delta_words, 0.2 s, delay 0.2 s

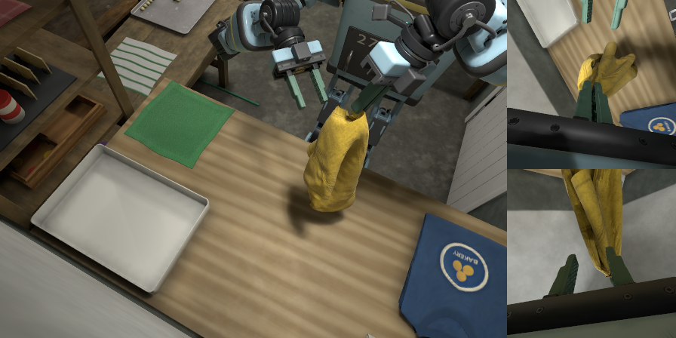R 151 560 461, 34 30 -89, 93 0 36, 42. L 219 479 385, -36 93 -12, 87 38 31, 3. Base. Camera 991, 4 89 46, 100 -4 0

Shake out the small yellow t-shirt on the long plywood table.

R right 11 down 2 near 39 tipnear 6 tipright 2 close 10 L right 0 tipaway 0 close 3
